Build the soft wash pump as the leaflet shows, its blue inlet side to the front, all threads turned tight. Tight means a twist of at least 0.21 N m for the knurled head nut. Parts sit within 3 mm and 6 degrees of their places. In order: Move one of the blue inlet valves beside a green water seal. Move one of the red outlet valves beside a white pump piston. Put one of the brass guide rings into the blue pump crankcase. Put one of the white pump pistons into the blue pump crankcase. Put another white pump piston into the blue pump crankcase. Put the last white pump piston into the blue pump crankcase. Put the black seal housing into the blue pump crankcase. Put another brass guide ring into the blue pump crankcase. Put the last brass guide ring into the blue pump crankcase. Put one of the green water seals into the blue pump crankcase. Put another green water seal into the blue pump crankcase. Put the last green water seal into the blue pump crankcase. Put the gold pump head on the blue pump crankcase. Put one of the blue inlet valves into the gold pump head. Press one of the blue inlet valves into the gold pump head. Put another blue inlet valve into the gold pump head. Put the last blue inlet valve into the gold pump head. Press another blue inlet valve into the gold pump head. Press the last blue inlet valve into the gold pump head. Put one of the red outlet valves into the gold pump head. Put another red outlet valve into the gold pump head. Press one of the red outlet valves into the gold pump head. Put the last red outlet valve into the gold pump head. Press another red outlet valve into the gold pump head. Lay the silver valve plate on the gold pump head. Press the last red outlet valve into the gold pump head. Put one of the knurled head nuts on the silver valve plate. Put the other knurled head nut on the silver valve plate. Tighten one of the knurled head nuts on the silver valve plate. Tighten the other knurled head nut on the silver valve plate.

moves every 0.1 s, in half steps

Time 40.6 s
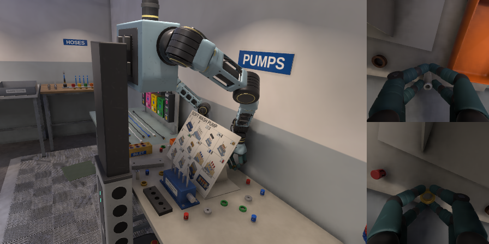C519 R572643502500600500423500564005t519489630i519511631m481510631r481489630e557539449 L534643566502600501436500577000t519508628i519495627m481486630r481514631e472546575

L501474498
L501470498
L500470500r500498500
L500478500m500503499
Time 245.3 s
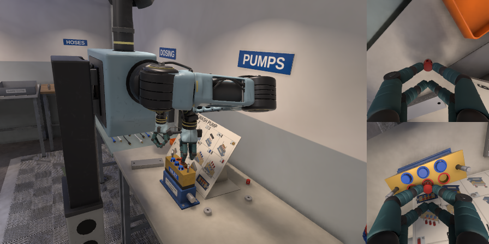C519 R509613459500600500483500598012t519486630i519514631m481506627r481495627e553536402 L473639545500600500598500483012t519514630i519486631m481493628r481507628e411543549

Rt499530482i500457467m500467474r500532474
R501506498500500500500i500457466r500532474
Rm500468474
Li499513495
Li499513495
Li499513495
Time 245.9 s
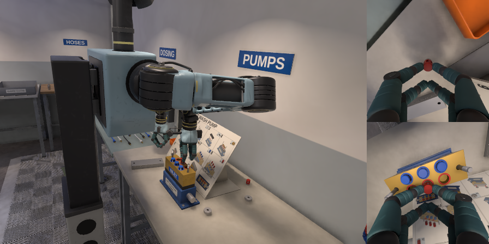C519 R509613459500600500483500598010t518487629i519514631m481505627r481496627e553536402 L473639545500600500598500483012t519514630i519486631m481493628r481507628e411543549

R499506497 Li499513495
R499512497 Li499513495
R499516497 Li499513495
R501522498 Li499513495
R501524498 Li499513495
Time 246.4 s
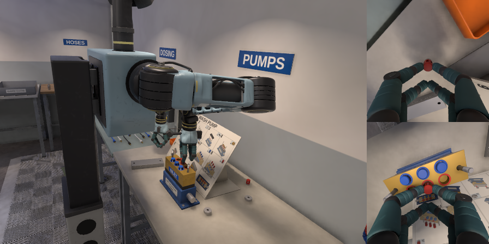C519 R509614459500600500483500598010t518487629i519514631m481505627r481496627e553537402 L473639545500600500598500483012t519514630i519486631m481493628r481507628e411543549

R501528498 Li499513495
R501528498 Li498513495
Li498513495
Li498513495
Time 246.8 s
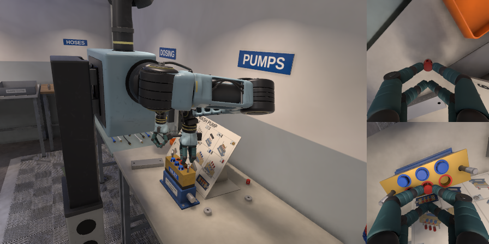C519 R509616460499600500483499598010t518487629i519514630m481505627r481496627e553538402 L473639545500600500598500483012t519514630i519486631m481493628r481507628e411543549

Li498513495
Li498513495
Li498513495
Rt501523488i500465478m500474482r500525482 Li498513495
R500510496t500508497i500487495m500490495r500509495 Lt500493498i498513495
R500504496t500499500i500501500m500501500r500499500 Li498513495
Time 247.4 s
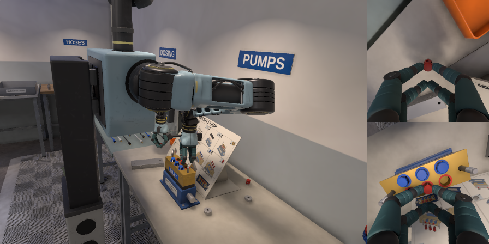C519 R509616459499600501483499598011t518487629i519514630m481506627r481495627e553538402 L473639545500600500598500483012t519514630i519486631m481493628r481507628e411543549

R500500496t500497500i500503500m500503500r500497500 Li498513495
R499494497 Li498513495
R499484502i500501500 Li498512495m500502499r500498499
R497472505 Li498512495
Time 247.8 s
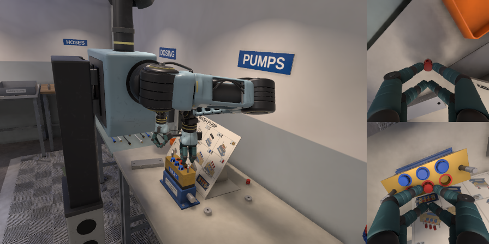C519 R510615459500600500483500598017t518484630i519517631m481508627r481493627e553537402 L473639545500600500598500483013t519515631i519486631m481493628r481507628e411543549

R495474522t500501500m500502500r500498500 Lt500494498i498511496m500501500r500499500
R493482535t500499501i500501500m500506502r500493502 Li498511496
R494494528t500498501m500508503r500491503 Li498511496
R497502514i500502500m500508503r500491503 Li498510496
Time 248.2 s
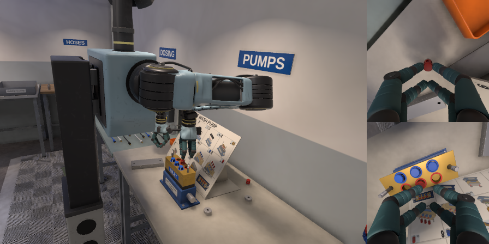C519 R509611464500600500483500598018t518483630i519518631m481513629r481488629e552536406 L473639545500600500598500483013t519515631i519486631m481493628r481507628e411543549

R499508502 Li498510496m500501500r500499500
R499510497m500504501 Lt500495498i498510496
R500512496500500500500t500499501r500498501 Li498509497m500500499
R500516496 Li498509497m500499500r500500499
